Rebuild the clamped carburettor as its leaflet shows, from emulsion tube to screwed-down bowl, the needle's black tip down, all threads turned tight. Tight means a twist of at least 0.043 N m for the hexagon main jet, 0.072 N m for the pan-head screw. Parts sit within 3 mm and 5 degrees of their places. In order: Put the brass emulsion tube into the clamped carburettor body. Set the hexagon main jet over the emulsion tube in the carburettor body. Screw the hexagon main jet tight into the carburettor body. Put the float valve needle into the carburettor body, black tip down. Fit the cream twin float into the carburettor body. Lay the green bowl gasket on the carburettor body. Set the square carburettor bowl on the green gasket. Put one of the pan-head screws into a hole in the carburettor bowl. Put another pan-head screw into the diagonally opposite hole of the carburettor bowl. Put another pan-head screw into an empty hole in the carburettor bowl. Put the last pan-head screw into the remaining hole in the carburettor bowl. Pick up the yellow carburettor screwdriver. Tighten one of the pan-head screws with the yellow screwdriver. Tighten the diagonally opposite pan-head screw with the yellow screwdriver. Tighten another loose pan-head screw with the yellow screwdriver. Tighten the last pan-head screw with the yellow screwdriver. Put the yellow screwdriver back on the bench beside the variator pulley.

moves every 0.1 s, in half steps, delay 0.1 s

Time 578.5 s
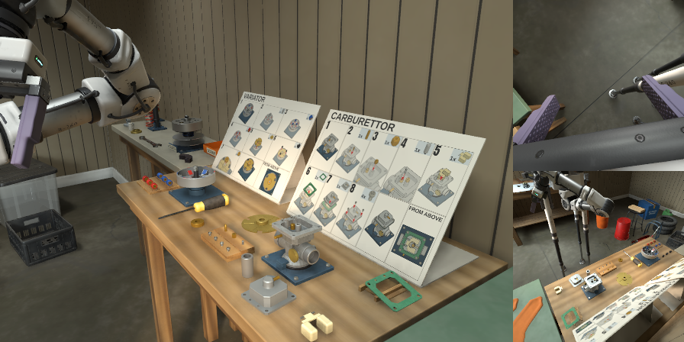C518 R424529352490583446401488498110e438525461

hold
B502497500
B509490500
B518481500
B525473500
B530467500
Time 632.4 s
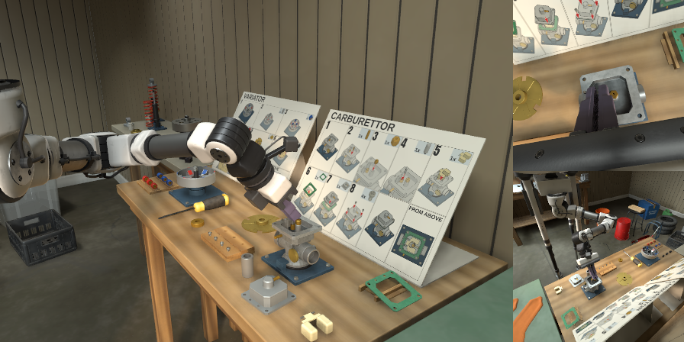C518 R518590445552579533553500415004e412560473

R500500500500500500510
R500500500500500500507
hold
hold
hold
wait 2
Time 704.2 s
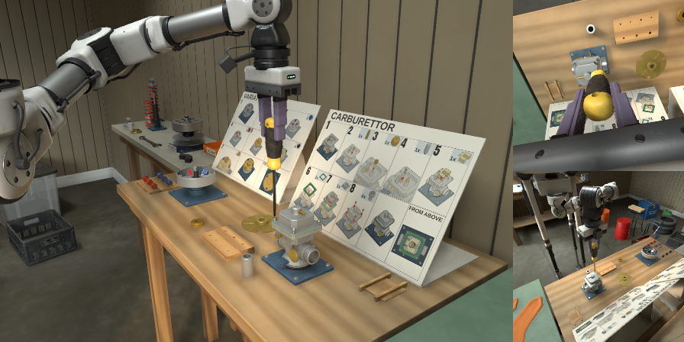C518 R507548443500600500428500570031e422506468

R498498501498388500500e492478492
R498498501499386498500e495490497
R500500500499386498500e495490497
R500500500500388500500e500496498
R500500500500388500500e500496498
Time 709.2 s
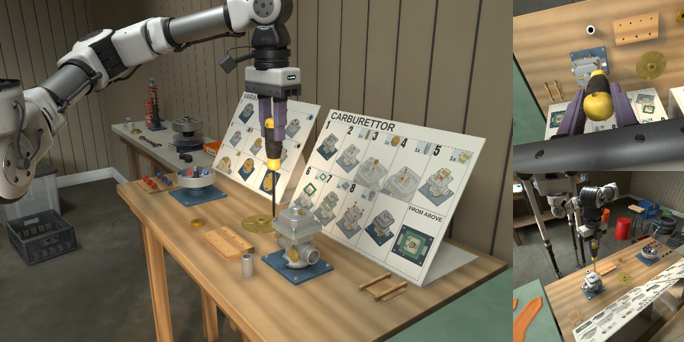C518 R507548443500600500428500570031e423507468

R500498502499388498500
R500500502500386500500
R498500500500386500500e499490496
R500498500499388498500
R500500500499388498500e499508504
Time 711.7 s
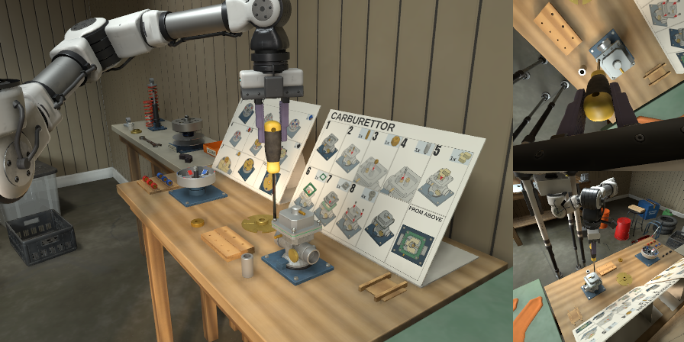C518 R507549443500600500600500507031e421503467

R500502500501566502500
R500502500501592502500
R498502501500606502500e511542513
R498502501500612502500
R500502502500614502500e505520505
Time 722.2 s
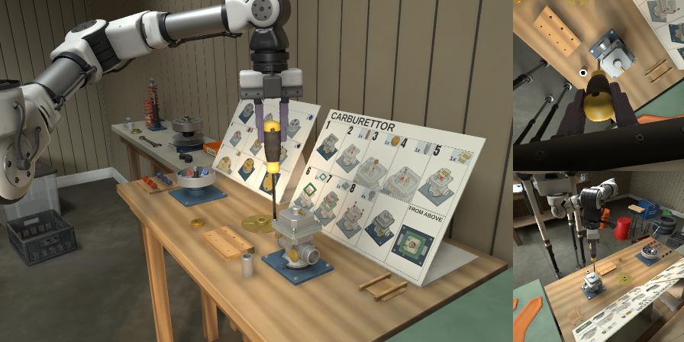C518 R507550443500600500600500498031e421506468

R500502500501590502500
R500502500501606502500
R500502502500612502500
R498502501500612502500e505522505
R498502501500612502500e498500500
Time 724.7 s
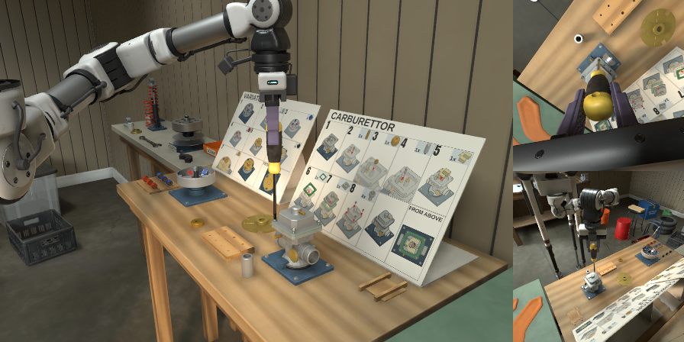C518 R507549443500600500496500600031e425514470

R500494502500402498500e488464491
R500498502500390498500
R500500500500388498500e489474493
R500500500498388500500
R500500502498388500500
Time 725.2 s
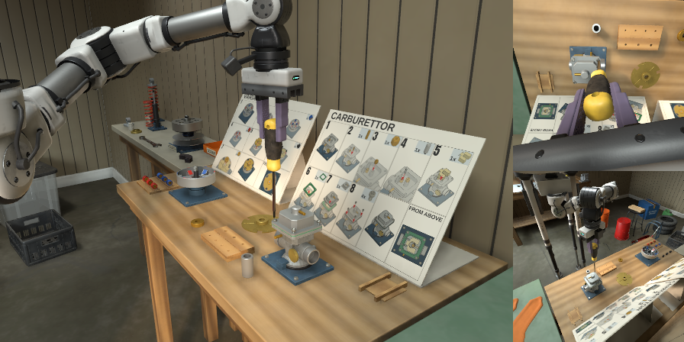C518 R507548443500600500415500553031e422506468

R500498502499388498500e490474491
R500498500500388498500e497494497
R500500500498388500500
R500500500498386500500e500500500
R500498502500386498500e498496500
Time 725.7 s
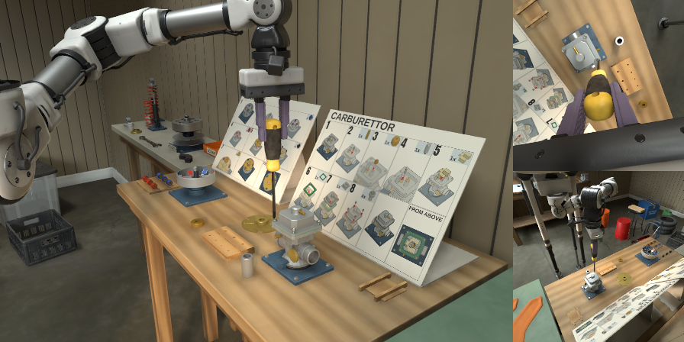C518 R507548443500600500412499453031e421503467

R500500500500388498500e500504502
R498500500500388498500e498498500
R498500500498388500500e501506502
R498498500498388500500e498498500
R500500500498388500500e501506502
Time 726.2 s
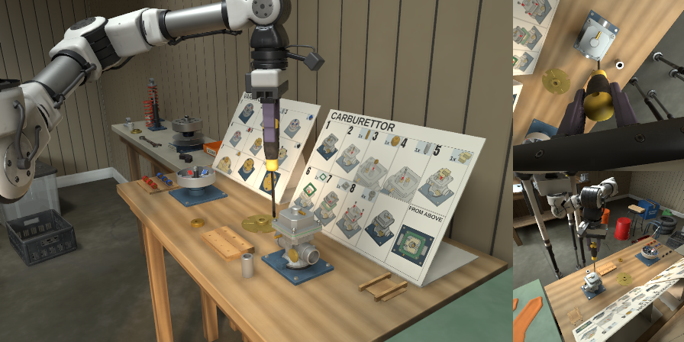C518 R507548443500600500495500400031e421503467

R500500500500386498500e498498500
R500500498500386498500e500504502
R499498498500388500500e500496498
R500500498498388500500e504506501
R500500500498388500500e500496498
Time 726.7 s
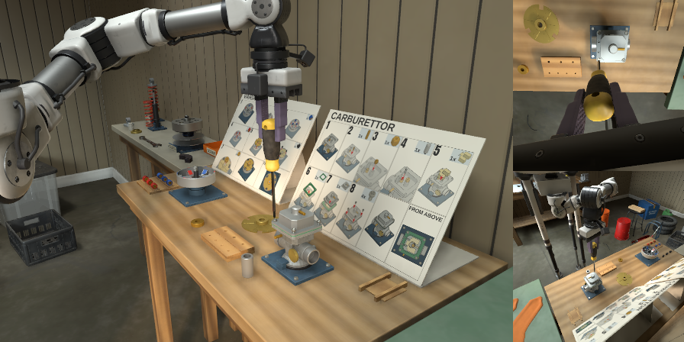C518 R507548443500600500584500446031e421503467

R500500500500392500500e498496500
R500504500500418500500e503508503
R500512498500448500500
R500510500500474500500
hold
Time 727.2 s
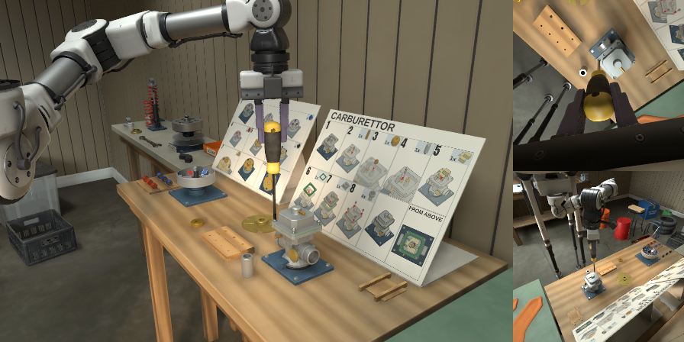C518 R507550443500600500600500508031e421504467

hold
hold
R500502500500532500500
R500502500500568502500
R500502500501594502500
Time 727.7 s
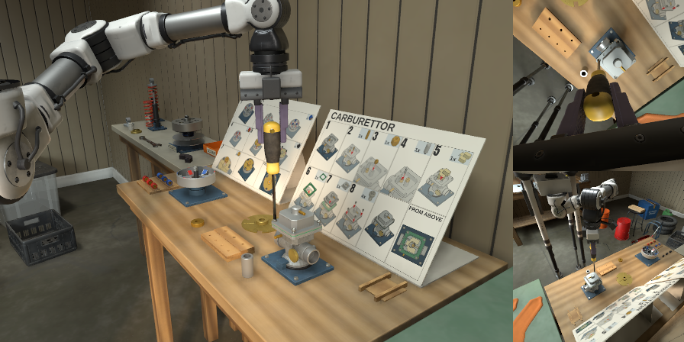C518 R507550443500600500599500485031e421506468

R500502500500606502500e511540513
R498502501500610502500
R500502502500612502500e502520507
R500502502500612502500e500504502
R500502502501612502500e502504500
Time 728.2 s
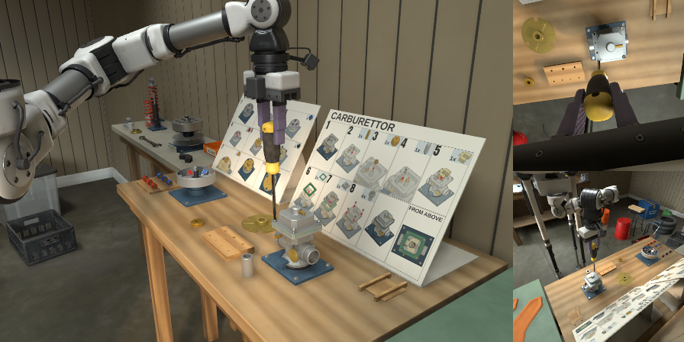C518 R507550443500600500540500408031e423512470

R500502500501610502500e500496498
R500502500501610502500
R500502500501610502500e502500500
R500502502500610502500e500494498
R500502502500610502500
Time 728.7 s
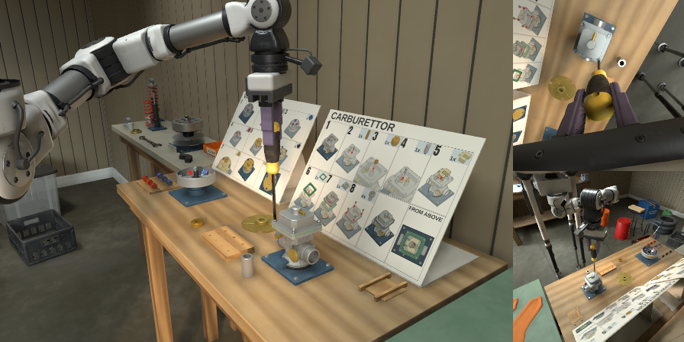C518 R507550443501600500443500418031e423512470

R500502500501612502500e502498499
R500502498501612502500
R500502500501610502500e502496499
R500502500501610502500e500494498
R500502500501610502500
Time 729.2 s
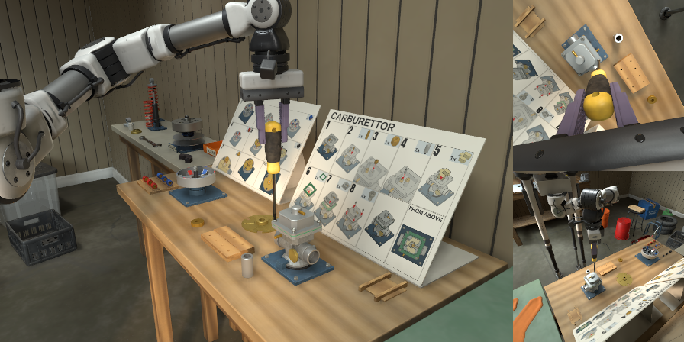C518 R507550443501600500400501506031e423512470

R500502498501612502500e502498499
R500502500501612502500
R500502500501610502500e500494498
R500502500501610502500e499492498
R498502500501610502500
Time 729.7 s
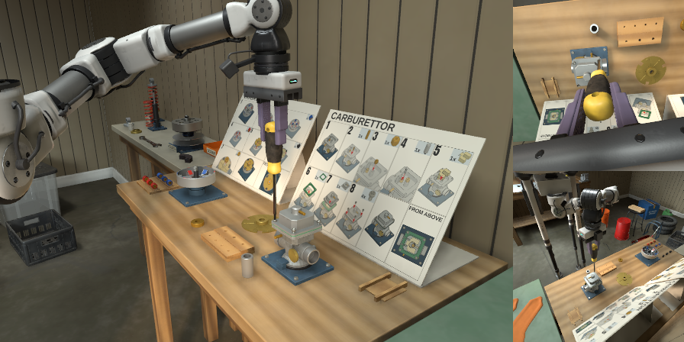C518 R507550443500600500445501583031e424512470

R499502498502604500500
R500502498501566502500
R500502500500526502500
R500502500500506500500
hold
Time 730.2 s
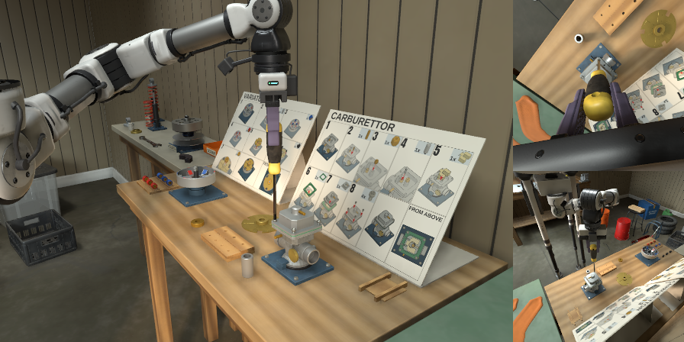C518 R507550443500600500501500600031e425515471

R500498500500498500500
R502480500500486500500
R504458499500466500500
R507454496500434500500
R511468497500408500500e502450482
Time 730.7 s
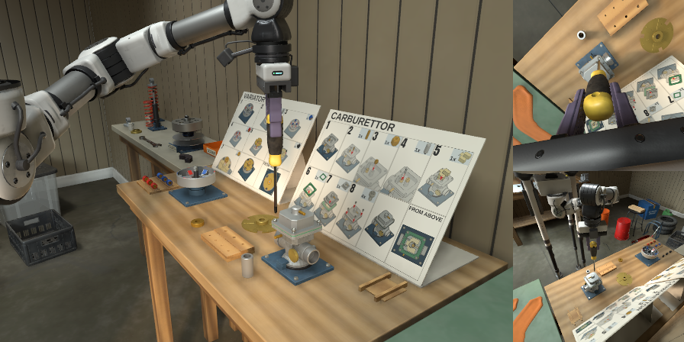C518 R508544443500600500483500599031e425512470

R517480498500396500500
R517484496500394498500
R518486494499394498500
R517488496499394498500e510476486
R517490496500394498500e515486489
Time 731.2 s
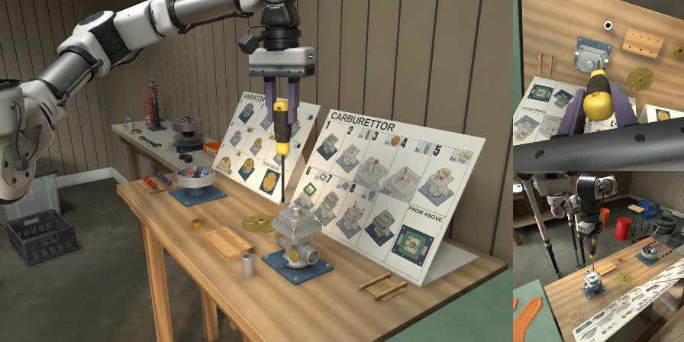C518 R512539442500600500406500534031e427500464

R520492495500394498500e520498493
R520494495499394498500e520498493
R519494497499394498500e517494492
R517494496499394498500e520498493
R520496495499394498500e520500493
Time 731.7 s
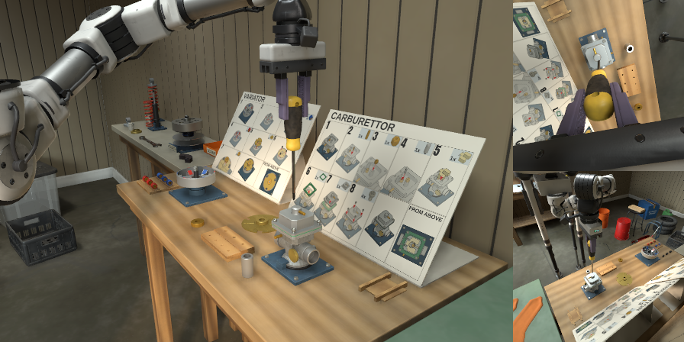C518 R517538441500600500414500449031e431498462

R520500495498392500500e522506495
R520500495498392500500e518496492
R518500494500394498500e520502495
R518500494500394498500e518500492
R520504495499394498500e518504494
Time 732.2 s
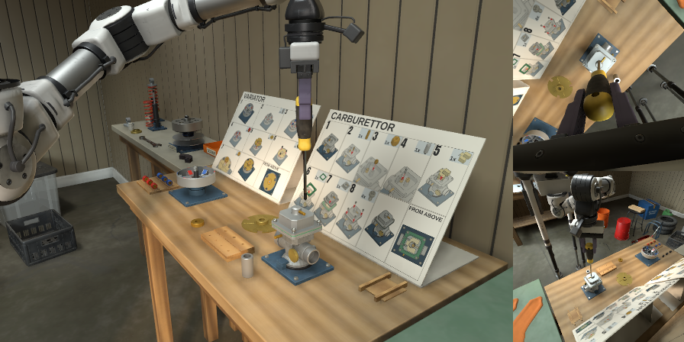C518 R523538439500600500506500400031e437499460

R519506497498394500500e518504494
R517508496498394500500e515496491
R516512496500398500500e515508498
R513518497500428498500e514518503
R509524498500462498500
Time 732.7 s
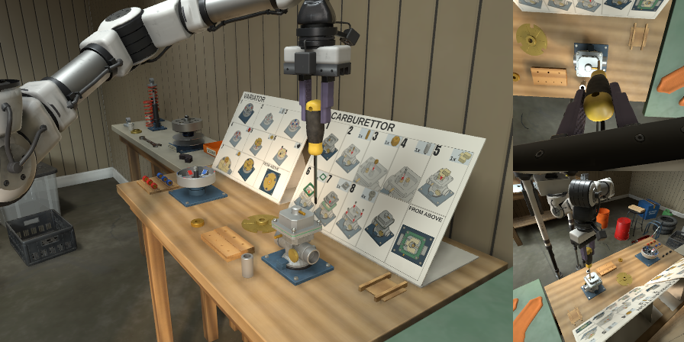C518 R527541438500600500581500441031e442501459

R504524499500484500500
R500520498
R500514500
hold
hold
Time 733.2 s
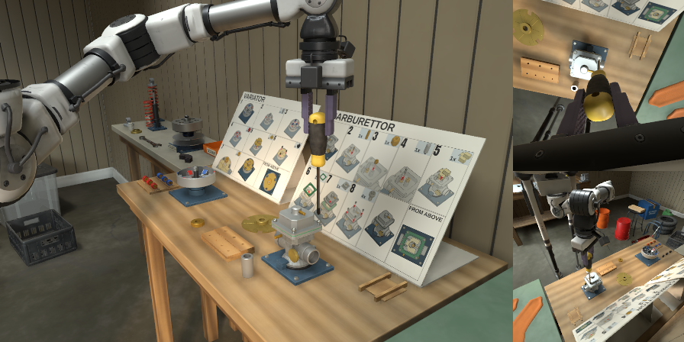C518 R528545438500600500585500447031e442503460

hold
R502504500
R502508500
R502512500
R502510500
R500510500
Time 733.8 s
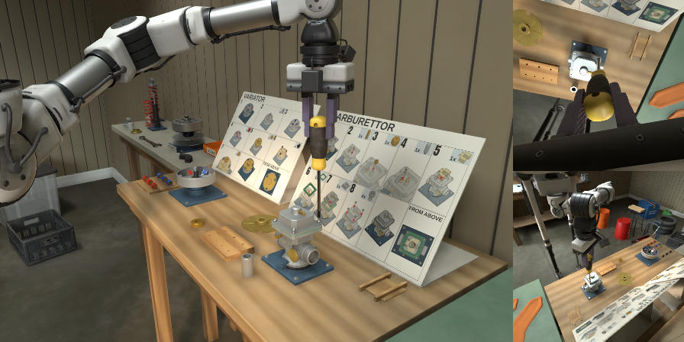C518 R528547438500600500585500447031e442503460

R500510500
R500506500
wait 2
R500502500
R498504501498504500500
R498504501500532500500
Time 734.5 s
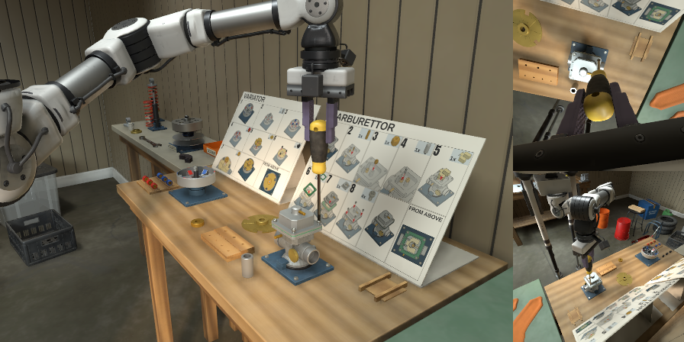C518 R528549438500600500585500447031e442504461

R500504502500566500500
R500504502500588502500
R502504500501600502500
R500502500501606502500
R500502500500606502500
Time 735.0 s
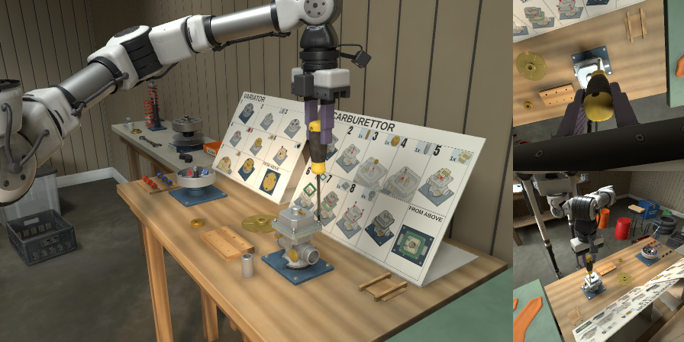C518 R528549438500600500531500405031e443509462

R500502500500606502500
R500502500501606502500
R500502500501606502500e504508501
R500502500500606502500e498496500
R500502500501606502500
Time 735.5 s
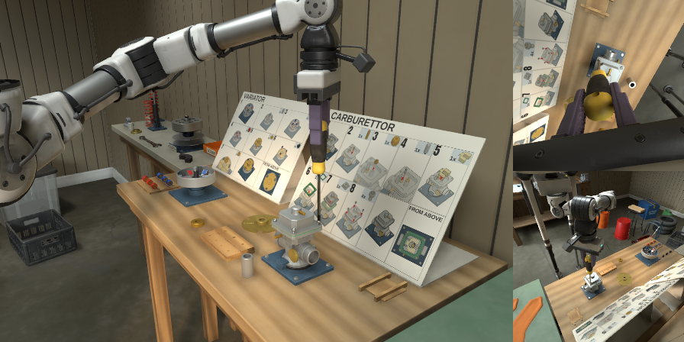C518 R528549438500600500438500422031e444512463

R500502500501606502500
R502502500501606502500e500496498
R500502500501606502500
R500502500501606502500
R500502498501606502500e504506499
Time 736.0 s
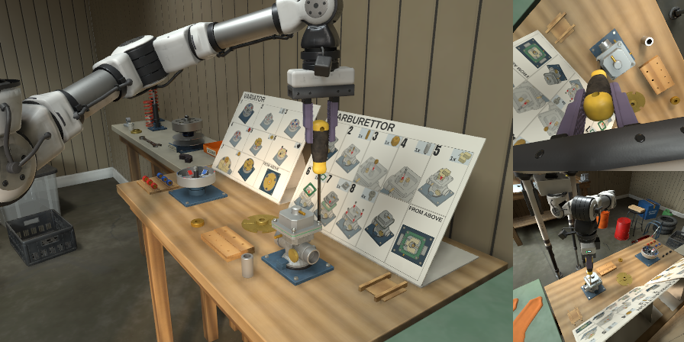C518 R529549438501600500400501498031e444512463

R500502500501604502500e499486496
R500502500501604502500
R500502500501606502500
R500502498501606502500
R498502500502606500500
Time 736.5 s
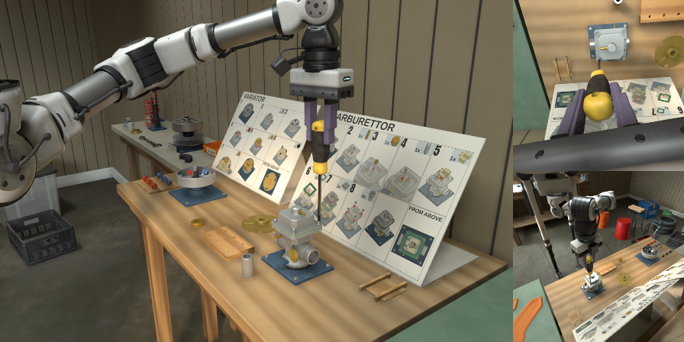C518 R529549438500600500451500587031e446514463

R498502500502596500500e501508502
R500496500500546500500e495480497
R502490500500486502500e492464492
R500490500500434500500e492466492
R500494500500404498500
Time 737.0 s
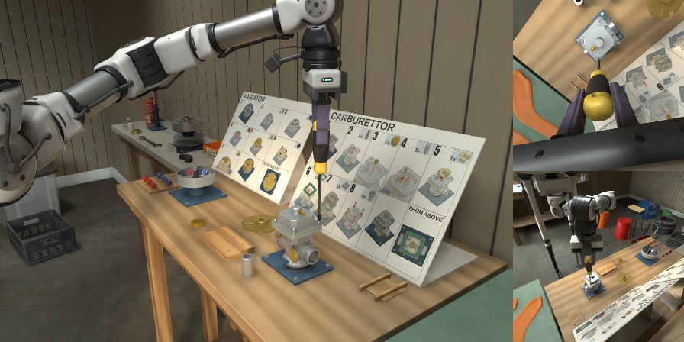C518 R529548438500600500487500599031e445510462

R500498502499390498500
R501498502498388500500e497490497
R500500502498388500500
R500500500498388500500
R500498502499388498500
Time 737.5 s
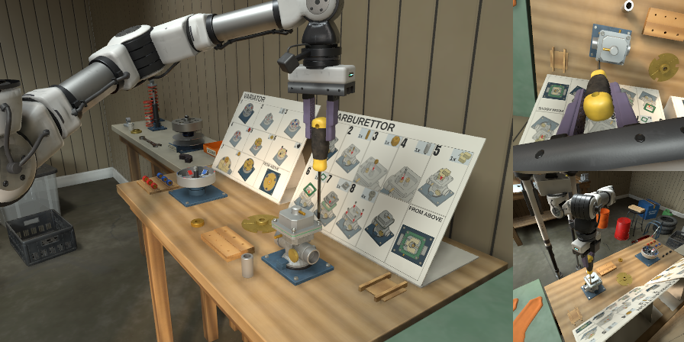C518 R529548438500600500414500550031e443507461

R500498502500388498500
R500500500500388500500e497488495
R500500500498388500500e500500500
R500500502499388498500e498500501
R498500501499388498500e499504504
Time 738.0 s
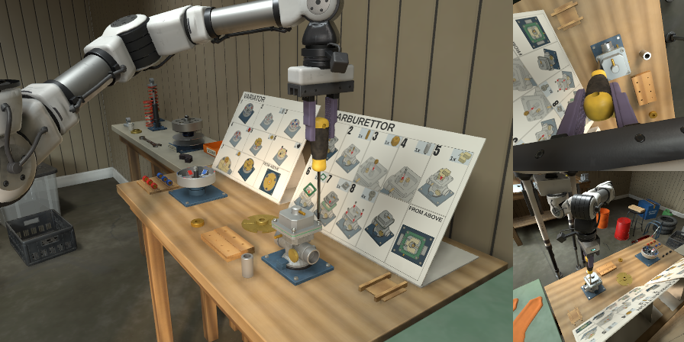C518 R529548438500600500418500442031e442503460

R498498500498386500500
R498500500498386500500e500500500
R498500500500388500500e502504500
R498500500500388498500e500500500
R500498500500388498500
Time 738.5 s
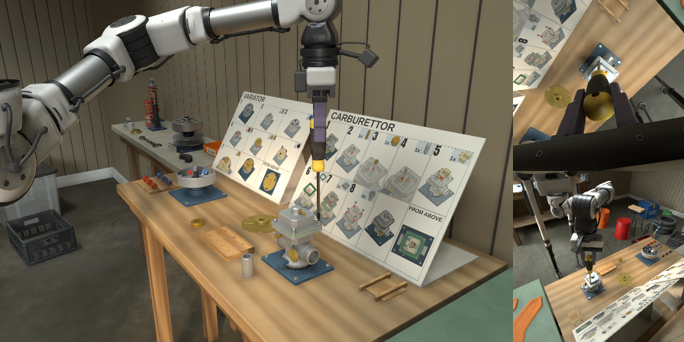C518 R528548438500600500509500400031e442503460

R500498498498388500500e500504502
R500498498498388500500e503508503
R500502500500386498500e500498500
R498500500500386498500e500500500
R500500498499392498500
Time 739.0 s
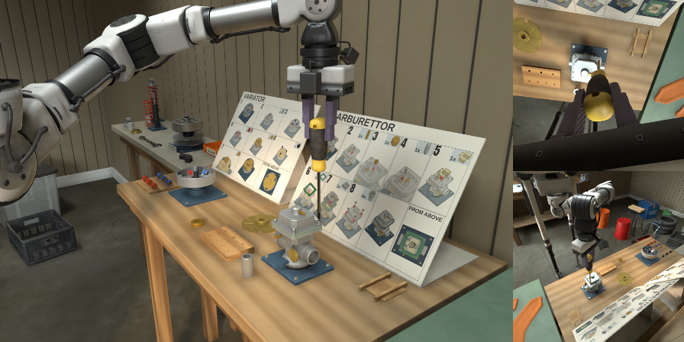C518 R528548438500600500591500458031e442502460

R500506498498418500500
R500510500500454500500e503512505
R500508500500508500500e509536513
R500504500500556502500e507536512
R500502500501590502500
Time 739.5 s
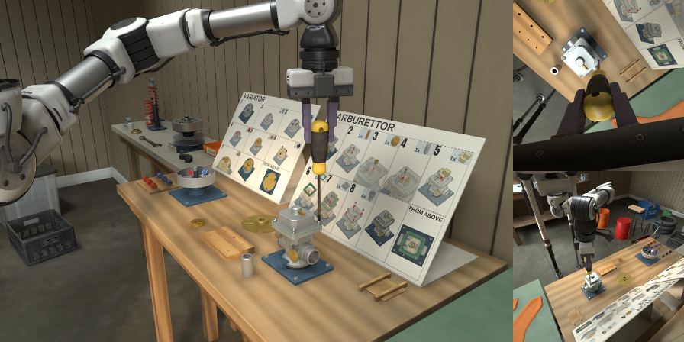C518 R528549438500600500600500501031e442505461

R500502500502606500500e501512504
R500502502500612502500
R500502502500614502500
R500502500501612502500
R500502500501612502500
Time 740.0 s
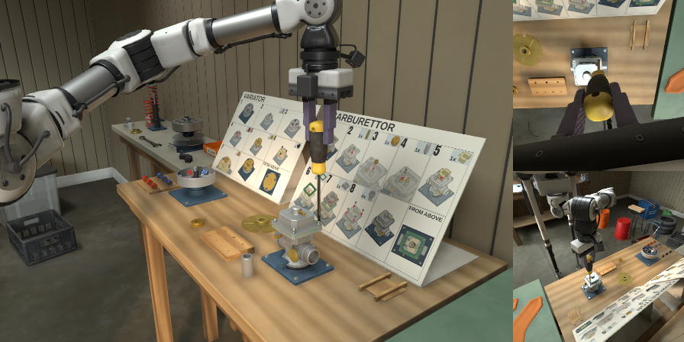C518 R528549438500600500551500414031e444511463

R500502500501614502500
R500502502500614502500e498496500
R500502502500612502500
R500502500501612502500
R500502498501612502500e504502499
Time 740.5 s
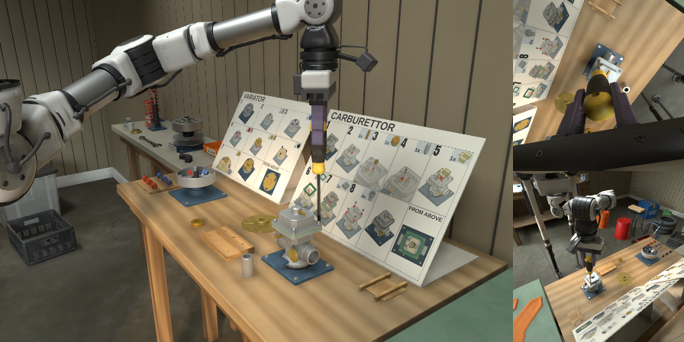C518 R528549439501600500451500413031e445513463

R500502500501612502500e500494498
R500502500501612502500
R500502500501614502500e504506499
R500502500501614502500
R500502500501612502500e502500499
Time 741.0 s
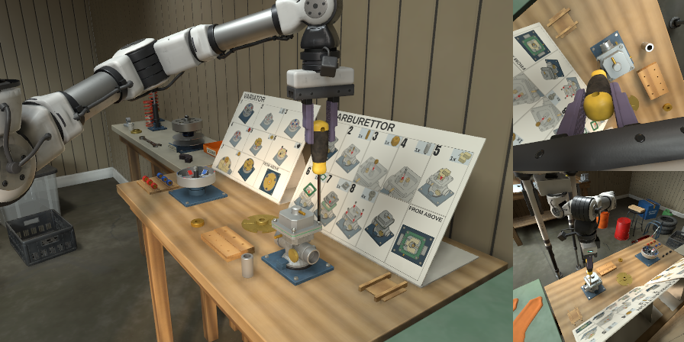C518 R529549438501600500400501499031e445514463

R500502498501612502500e499484496
R500502498501612502500
R500502500501612502500
R500502500501612502500e502498499
R500502500501612502500e494490499
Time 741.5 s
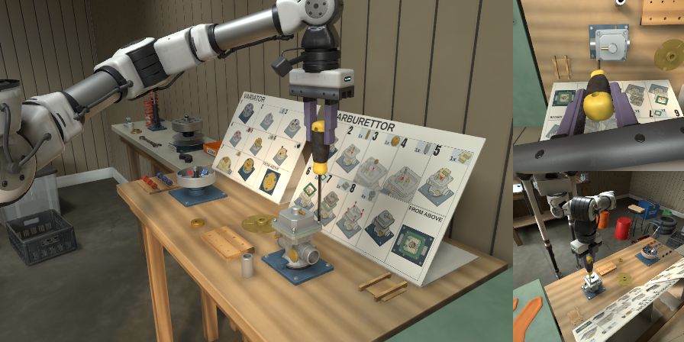C518 R529549438500600500448500585031e445513463

R498502500502606500500
R498502500502566500500
R500502500500524502500
hold
hold
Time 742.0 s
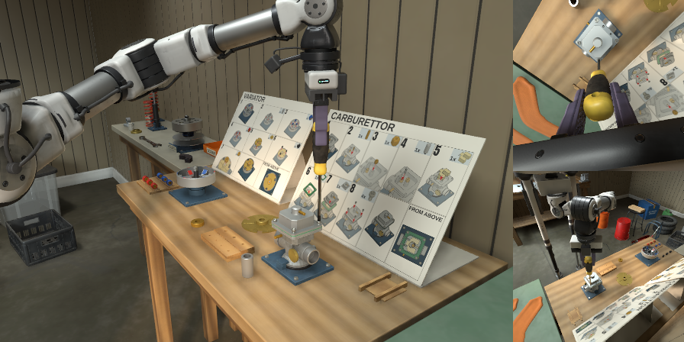C518 R529549438500600500506500600031e445513463

R500496500500484500500
R500490500500462500500
R500490500500430500500
R502494500500402500500
R501498502500390498500
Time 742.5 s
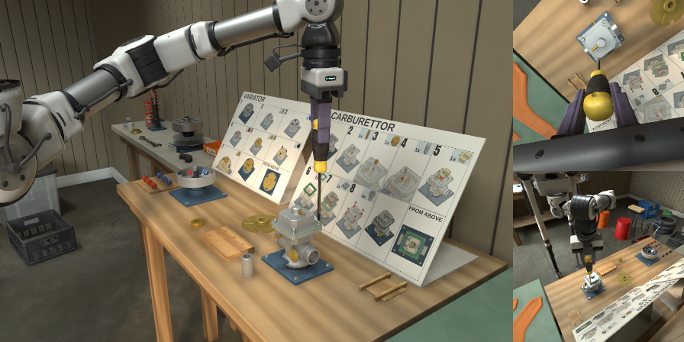C518 R529548438500600500479500598031e445511462

R500500502499388498500
R500500500499388498500
R500498502498386500500e492468490
R500498502498386500500
R500498502499388498500e495486497
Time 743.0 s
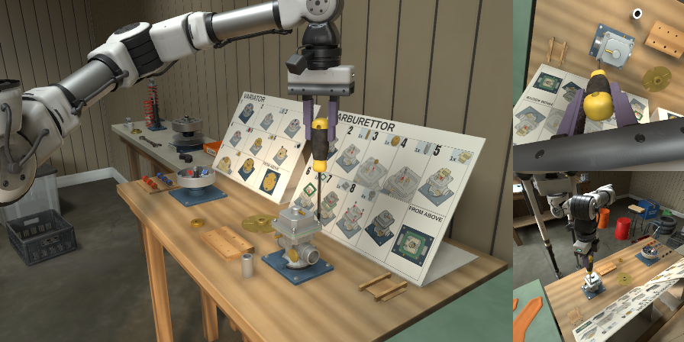C518 R529548438499600500402500521031e443503460

R500500502500388498500e498500501
R500500500498388500500
R498500500498388500500e500502502
R498498500500388498500
R498500501500388498500e496496499
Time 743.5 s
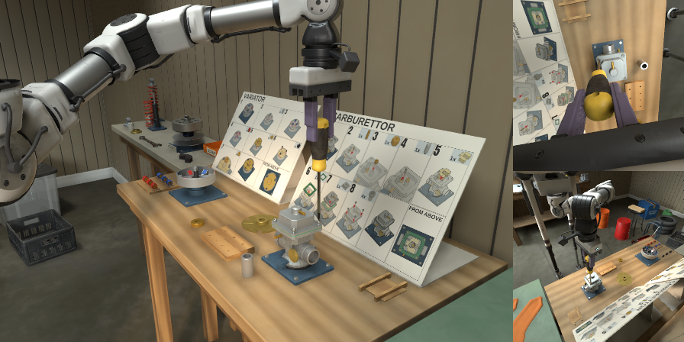C518 R528548438500600500432500427031e442502460

R498500500498386500500e500506502
R500500500498386500500
R500500500500388498500e501506502
R499498498500388498500
R499500498499388498500e498496500
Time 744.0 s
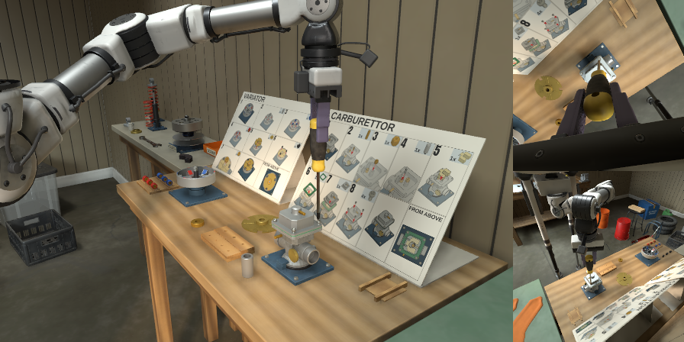C518 R528548438500600500529500404031e442503460

R500498500498388500500e501504502
R500500500498388500500
R500500498498386500500e501506502
R500500498500392498500
R500506498500418500500e498500500
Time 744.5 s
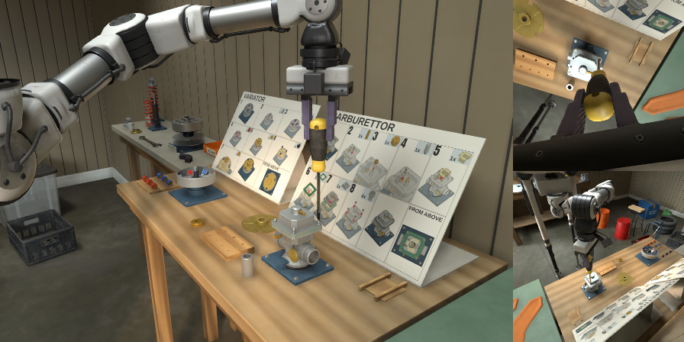C518 R528548438500600499597500477031e442503460

R500510500500452500500
R500508500500506500500
R500504502500556500500
R500502502502590500500
R500502502501606502500
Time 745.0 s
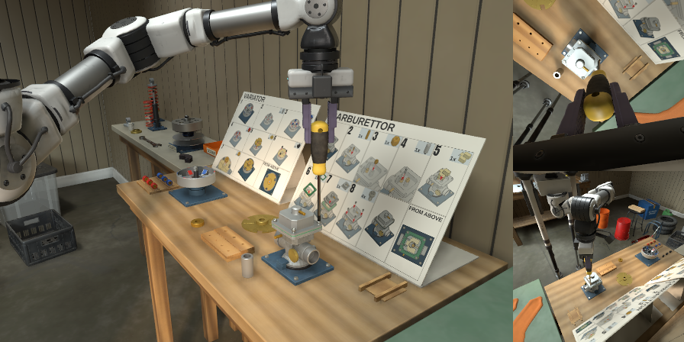C518 R528549438500600500599500488031e442504461

R500502502501612502500
R500502502501614502500e501514504
R500502502501614502500
R500502500501612502500
R500502500501612502500
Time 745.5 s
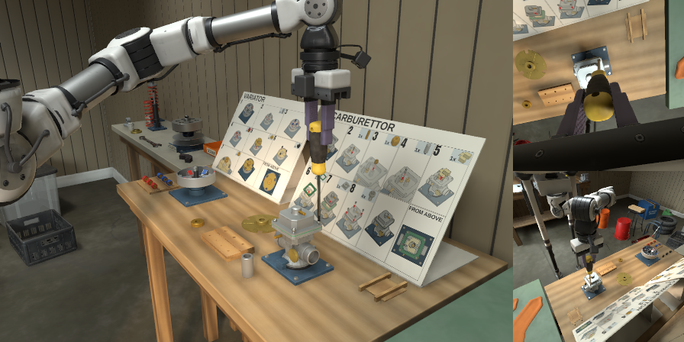C518 R528549438500600500532500405031e444510462

R500502502501614502500
R500502500501614502500
R502502500501612502500e500496498
R502502500501612502500
R500502500501612502500
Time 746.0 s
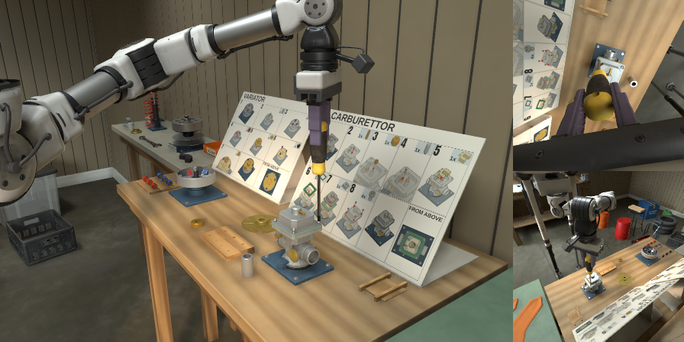C518 R529549438500600500434500425031e445512463

R500502500501612502500e502500499
R500502500501612502500e499490498
R500502500501612502500
R500502498501614502500
R500502500501614502500e503494497
